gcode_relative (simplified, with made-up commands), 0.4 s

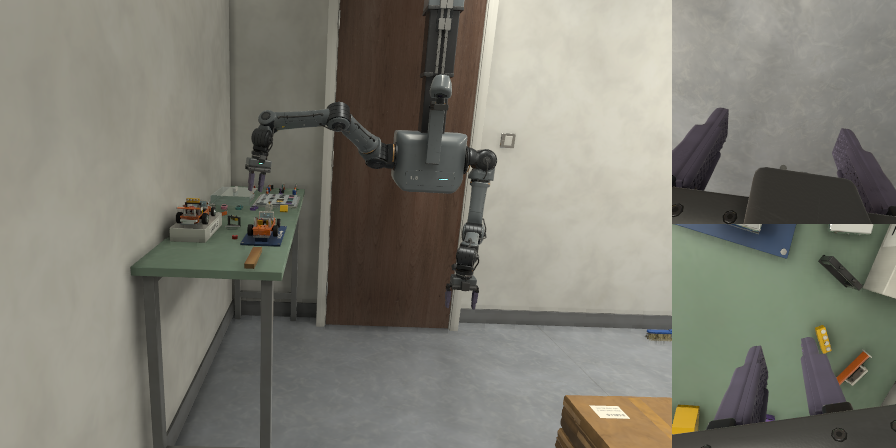R 323 -755 994, 4 -12 -99, 49 -86 12, 31. L 451 107 583, 0 0 -100, 0 -100 0, 94. Base. Camera 2148 -375 1325, -97 -2 -25, -3 100 5

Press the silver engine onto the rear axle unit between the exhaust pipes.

T1 G91 G1 X-77.2 Y-73.1 Z-13.2 A-7.8 B4.6 C25.7 S31.3
